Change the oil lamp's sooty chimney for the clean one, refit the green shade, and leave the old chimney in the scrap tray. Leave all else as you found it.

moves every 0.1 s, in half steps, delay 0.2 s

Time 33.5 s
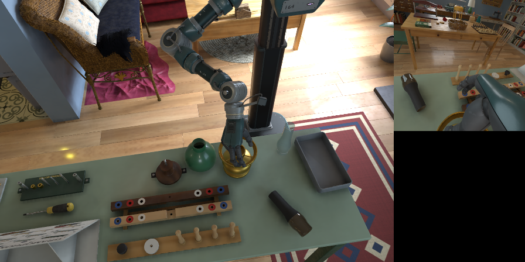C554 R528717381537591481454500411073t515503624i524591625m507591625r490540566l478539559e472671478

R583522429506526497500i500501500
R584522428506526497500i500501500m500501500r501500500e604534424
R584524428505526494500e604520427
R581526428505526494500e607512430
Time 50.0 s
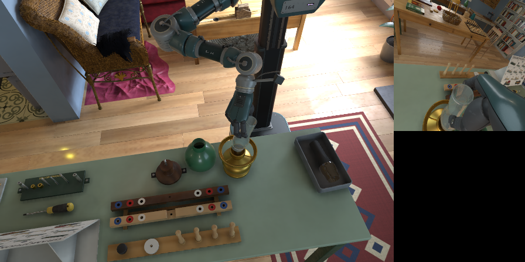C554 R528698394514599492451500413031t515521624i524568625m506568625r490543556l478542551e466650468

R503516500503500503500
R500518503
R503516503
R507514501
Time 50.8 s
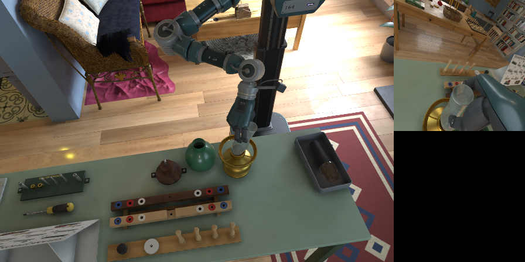C554 R529704393511599495451501413031t515521624i524568625m506568625r490543556l478542551e469653466

R489510509494500489500
R475508515491500483500
R470508521488500478500
R467508524486500474500
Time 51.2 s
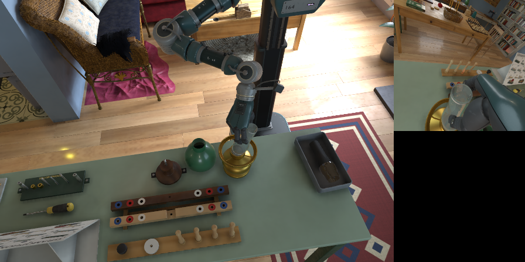C554 R528706393516598492451501413032t515521624i524568625m506568625r490543556l478542551e468653468

R469508523486500474500
R481504515491500483500
hold
hold
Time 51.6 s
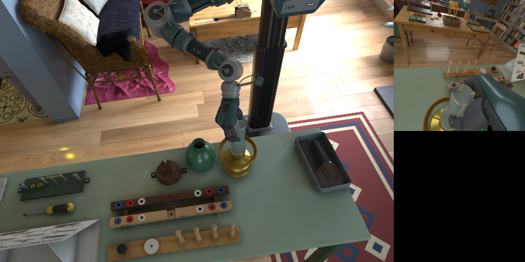C554 R522707397532593483451501413031t515521624i524568625m506568625r490543556l478542551e460644480

hold
hold
R503504503t501509499i500495499m500496499
R503506503t499500500i500499500m500499500
Rt500499500i500501500m500501500
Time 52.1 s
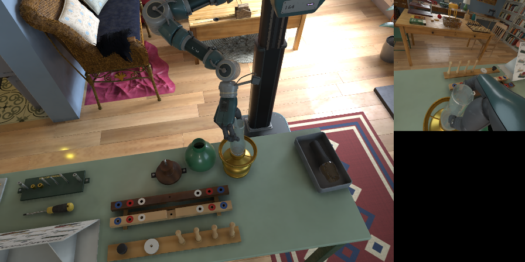C554 R522707397533593482451501413032t515521624i524568625m506568625r490543556l478542551e459643482

Rt500499500i499502500m500502500
R503500503t500499500i500503500m500503500
R503494503t500498500i500503500m500503500
R503480503500502500500t500493500i500509500m500509500r500498504l500500502
R503466503499506499500t500488500i500514500m500514500l500499503
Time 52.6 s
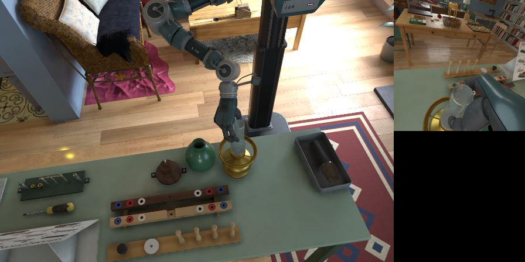C554 R522708397533593482451501413036t515519625i523570626m506570625r490543556l478542551e460643482

R503438503499512499500t500485500i500517500m500517500r500498507l501497504
R504414504499518499500t500488500i500513500m500514500l501498505
R502408504497518500500t500494500r500500504l500500503
R497424506499518499500r500500502l500500503
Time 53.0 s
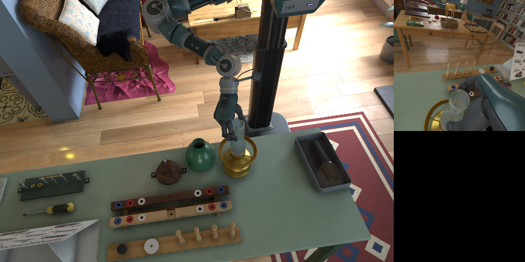C554 R521701397533592480447501415062t515507625i524585626m507584625r490541560l478540554e459641483

R475456513499516499500r500500502
R453488519497516497500
R436522526497516497500l501500501
R432546527499518499500r500500501
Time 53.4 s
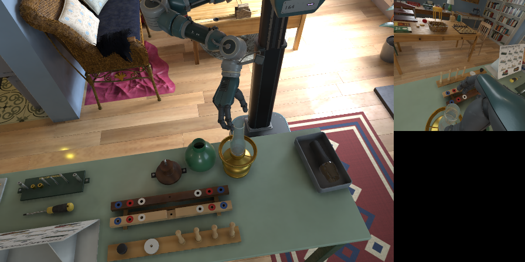C554 R519685398531592475437500422075t515501625i524592626m507592625r490541565l478539558e458637483

R435572527499520499500
R439590526499522499500
R440602524499522499500
R442604523499524499500
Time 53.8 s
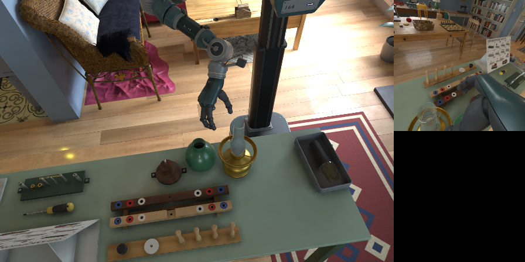C554 R506693402529591469428500431075t515501625i524592626m507592625r490541566l479539559e456627492

R443604524496524499500
R445602525496524499500
R450598522499522499500
R460592518499520499500
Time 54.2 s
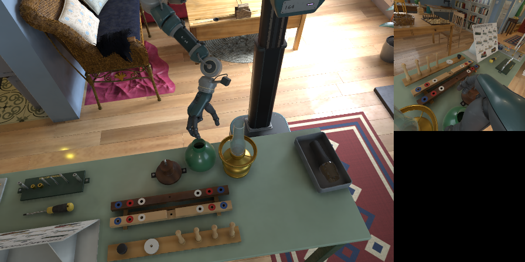C554 R493713406525590463417500444075t515501625i524592626m507592625r490541566l479539559e456629492

R476572511499516499500
R492550509499512499500
R500522503
R503508503
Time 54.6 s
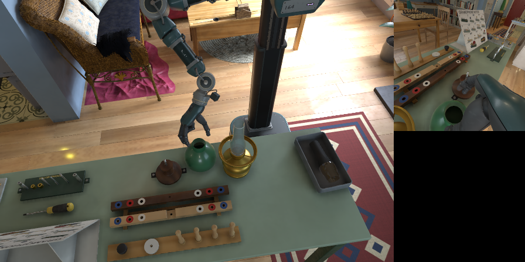C554 R484732410521589459411500455075t515501625i524592626m507592625r490541566l479539559e457637490

hold
hold
R503508500t500503500i500497500m500495500
R503516500500500503500
R503528500i500497500
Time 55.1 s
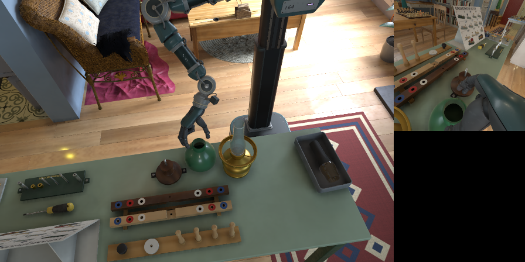C554 R484735410520588458409500458075t515501625i524592626m507592625r490541566l479539559e457640489

R503534503t500503500i500497500m500496500
R501532501i500497500m500495500
R503524503t500503500i500496500m500495500
Rt500503500i500496500m500495500
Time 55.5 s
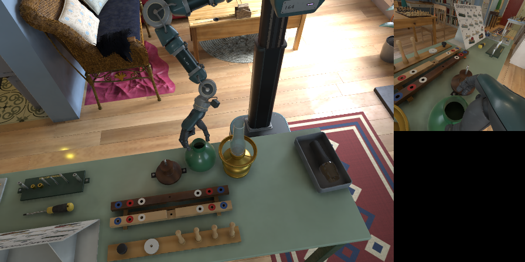C554 R484739409519589458409499458068t515504625i524588626m507587625r490541566l479539559e458644488

Ri500496500m500495500
Rt500503500i500496500m500495500
Rt500503500i500496500m500495500
Rt500503500i500496500m500495500
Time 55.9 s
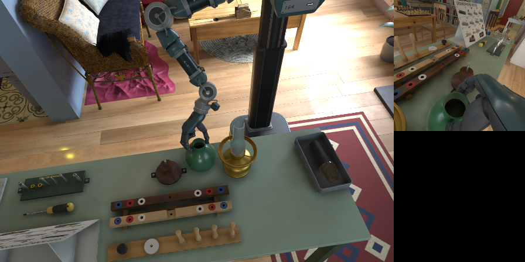C554 R484742409519589458409500458059t515508625i524583626m506580625r490541566l479539559e459646488

Rt500498500i500495500m500500499
Ri500495500
Ri500494500
Ri500497500m500500501
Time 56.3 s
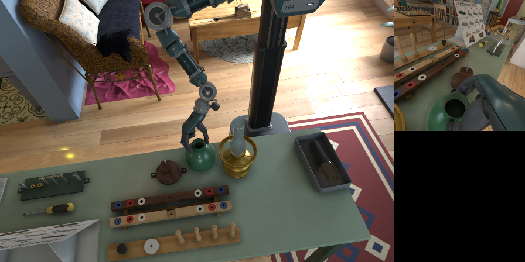C554 R484742409519589458409499458054t515508625i524577626m507577625r490541566l479539559e459646488

Rt500508500i500496499m500497500r500500499
Rt501516499i499493499m500493499r500500497l500500498
Rt501523497i499490497m499490497
Ri499489498r500500497l501500497
Rt502523496i499486497m499488497r500500497
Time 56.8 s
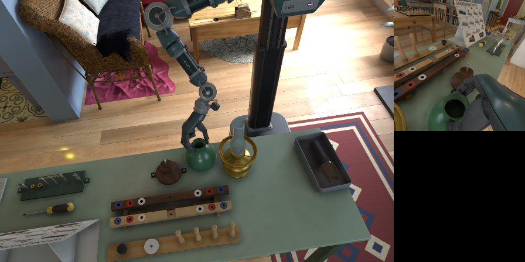C554 R484742409519589458409499458051t515509625i524574626m507576625r490541565l479539559e459646488

Rt502522497l501501498
Rt502523497m500489498r500500497l500500498
R501498501i499488498m500491499l500500498
R501490501
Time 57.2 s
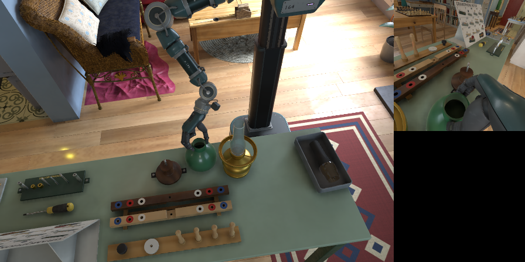C554 R484742409519589458409499458049t515510624i524573625m506575624r490541561l479539556e459646488

R501476501m499491498r500501497l500501498
R501452501
R501422501
R503398503r499501498l500501499
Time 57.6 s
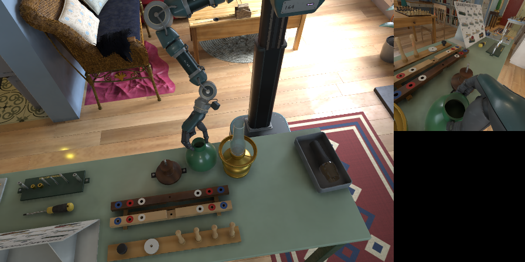C554 R484740409519589458409499458048t514510624i524574626m507574625r490541559l479540553e459645488

R504386501
R503382503
R504380501
R503380503499500499500e499424545
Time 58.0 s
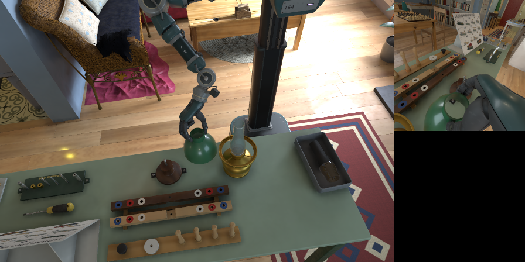C554 R484722409519589458409499458048t514510624i524574626m506574625r490542556l478541552e456632492

R503382500
R501382501
R504382501
R504380501
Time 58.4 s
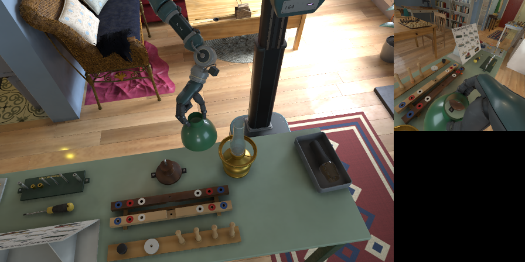C554 R484698409519589458409499458048t514510624i524574626m506574625r490542556l478541551e456617500

R506382500
R511390499499494499500
R524404495499486499500
R536428490497476500500
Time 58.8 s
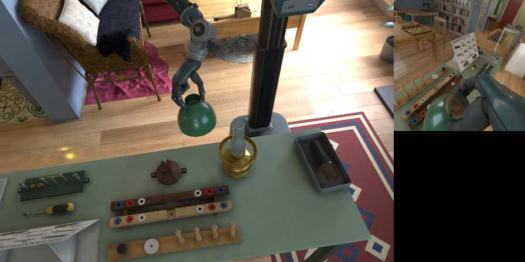C554 R484674409519589458409500458048t514510624i524573626m506574625r490542556l478541551e458606508

R549458485497468500500t504523497i498487497r500501500l500501499
R556482483499464499500
R558496480499462499500
R560500479499460499500
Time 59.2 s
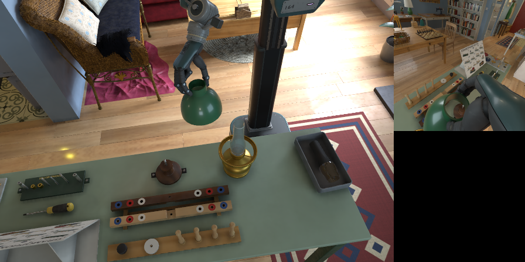C554 R490659408525588461417499445048t514510624i524574626m506574625r490542556l478541551e459603512

R561502480499460499500
R563502481499460499500
R563502481499460499500t501523497
R561500480499460499500
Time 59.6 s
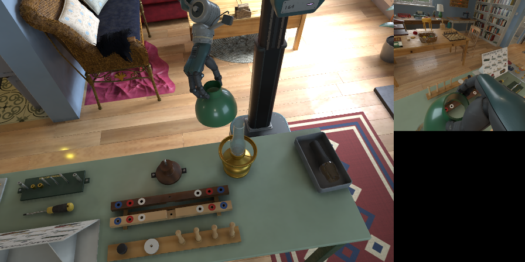C554 R501658403536588469435500424048t516510625i523574626m506573625r490543556l478542551e458607508

R561500480499460499500
R557502482499464499500
R552502485499468499500
R539508490499476499500
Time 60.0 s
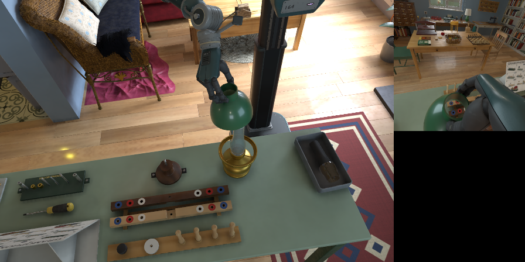C554 R513659399544588480458500409048t515510625i523574626m506573625r490543556l478542551e456615500

R527518494500486500500
R514520499500494500500
hold
hold
